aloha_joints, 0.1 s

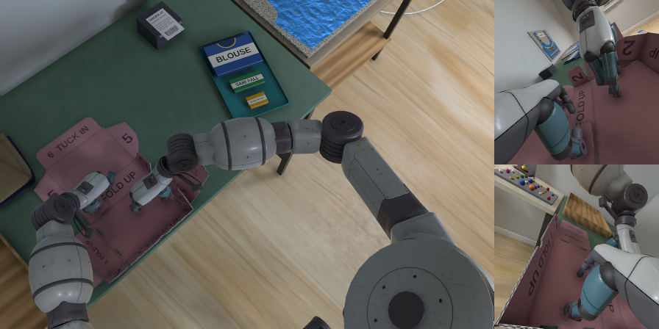R joints 91 29 -79 87 81 -52 -21, 750 52 23, 0 0 -100, 30 95 0, 43, tips 23 15 153, 21 102 155, 8 54 93. L joints 92 36 -77 64 114 -51 -62, 869 138 13, 6 -16 -99, -31 94 -17, 20, tips 24 -30 132, 25 -87 135, 8 -54 93. Torso joints 450. Base. Camera 312 320 1509, 20 -35 -91, -71 -70 11
[1.607, 0.622, -1.345, 1.125, 1.981, -0.883, -1.077, 0.17, 0.024, -0.030, 0.132, 0.025, -0.087, 0.135, 0.008, -0.054, 0.093, 1.588, 0.505, -1.371, 1.517, 1.411, -0.914, -0.365, 0.36, 0.023, 0.015, 0.153, 0.021, 0.102, 0.155, 0.008, 0.054, 0.093, 0.450, 0.000, 0.000, 0.000]

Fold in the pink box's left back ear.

[1.601, 0.613, -1.338, 1.105, 1.991, -0.887, -1.094, 0.18, 0.025, -0.028, 0.135, 0.025, -0.087, 0.135, 0.008, -0.054, 0.093, 1.573, 0.496, -1.379, 1.496, 1.406, -0.901, -0.379, 0.39, 0.025, 0.016, 0.154, 0.021, 0.110, 0.155, 0.008, 0.054, 0.092, 0.449, 0.000, 0.000, 0.000]
